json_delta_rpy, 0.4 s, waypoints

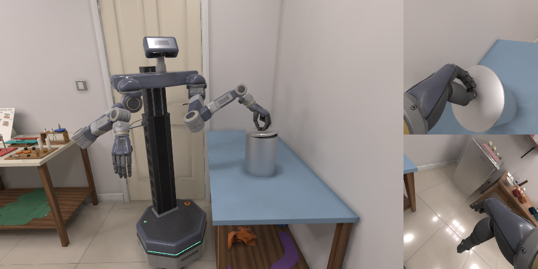R 373 -342 943, 0 0 -100, 94 -34 0, 96, tips 15 -12 123, 21 106 124, 4 106 125, -13 107 122, -28 104 102. L 504 347 1017, 7 3 -100, -83 -55 -8, 7, tips 15 -35 124, 23 -55 123, 6 -58 124, -10 -43 56, -22 -42 51. Base. Camera 1241 -540 1378, -78 53 -33, 56 82 -3

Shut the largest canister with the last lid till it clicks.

{"right": {"position": {"x": -0.3, "y": 0.0, "z": -0.2}, "thumb": {"thumb_x": -0.1, "thumb_y": 0.0, "thumb_z": 0.0}}, "left": {"position": {"x": 5.0, "y": 3.8, "z": -6.0}, "rotation": {"roll": -1.4, "pitch": 2.8, "yaw": -0.1}, "grip": 0.00, "thumb": {"thumb_x": -1.4, "thumb_y": -9.9, "thumb_z": -2.9}, "index": {"index_x": 0.0, "index_y": 0.9, "index_z": -0.1}, "middle": {"middle_x": 0.1, "middle_y": 5.2, "middle_z": -2.0}, "ring": {"ring_x": -0.4, "ring_y": 0.5, "ring_z": -0.2}, "little": {"little_x": 0.7, "little_y": 0.9, "little_z": 0.5}}, "base": {"forward": 0.2, "left": -0.6, "turn_left": 0.0}}
